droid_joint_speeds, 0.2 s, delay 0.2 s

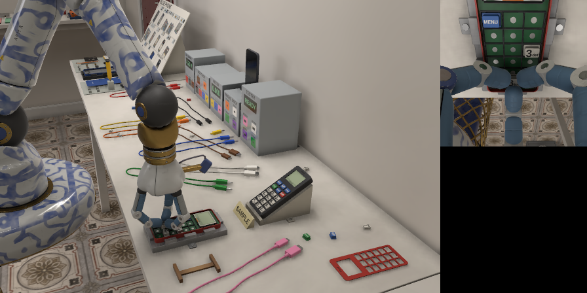R joints -2 24 -49 123 26 44 55, 341 -242 34, 0 -1 -100, -48 -88 1, 8, tips 0 -12 133, 11 6 132, -10 6 133. Torso joints 457. Base. Camera 188 -949 567, 32 83 -45, 93 -36 0

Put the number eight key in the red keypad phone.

[0.01, 0.01, 0.01, 0.00, 0.01, -0.01, -0.01, 1.00, 0.000, 0.000, 0.000, 0.000, 0.000, 0.000, 0.000, 0.000, 0.000, 0.000, 0.000, 0.000, 0.00]
